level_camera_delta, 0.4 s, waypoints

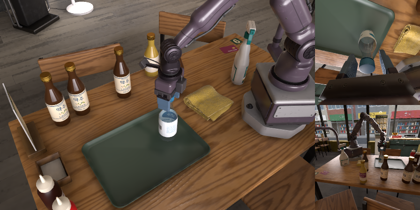R 35 583 604, 0 100 0, 47 0 88, 58. Camera 763, 0 71 71, 100 0 0

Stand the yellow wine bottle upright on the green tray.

R500485500
